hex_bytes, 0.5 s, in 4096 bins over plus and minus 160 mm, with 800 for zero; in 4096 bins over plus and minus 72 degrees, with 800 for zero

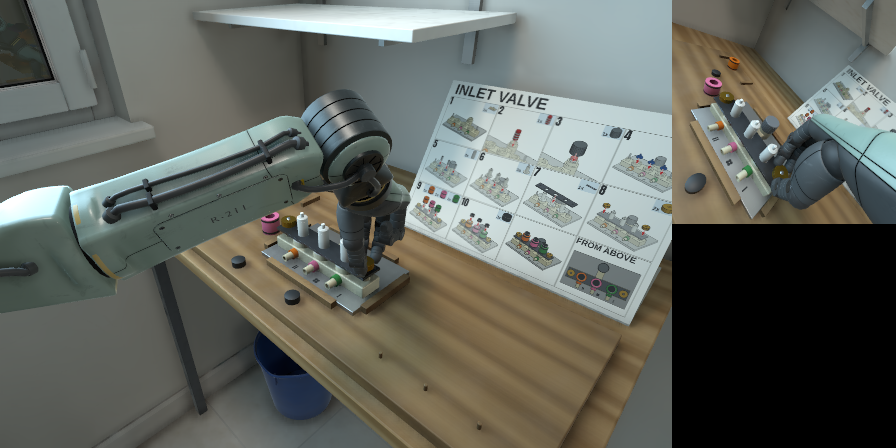R 35 359 497, 0 100 2, 38 -2 92, 17, tips 19 38 148, 31 73 150, 8 75 150, -13 48 75. Base. Camera 448, -1 52 86, 100 2 0

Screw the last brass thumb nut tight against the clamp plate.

7FF8028008027EAB98FE88088297FA7FB7E47FE7F67EB7F58008147C2800800800
